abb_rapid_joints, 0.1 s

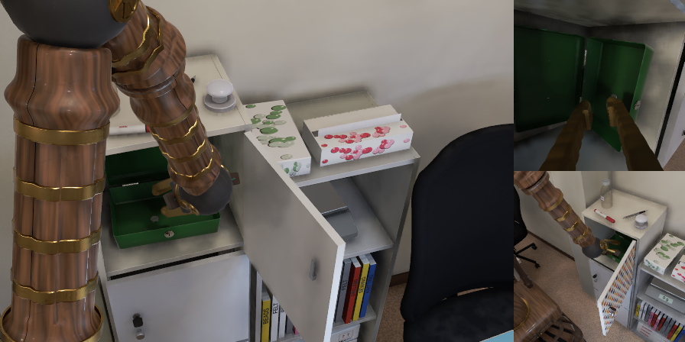R joints -56 17 140 -73 -35 -65, 251 649 884, -18 70 -69, 29 -63 -72, 26. Camera 202 -369 1841, 18 73 -66, 97 -23 1
MoveAbsJ [-55.8,17.1,139.5,-73.4,-34.7,-64.9], vmax, fine, tool0;
g_MoveTo 26.2;

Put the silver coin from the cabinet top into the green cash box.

MoveAbsJ [-52.5,13.9,140.6,-79.5,-37.6,-63.9], vmax, fine, tool0;
g_MoveTo 61.9;
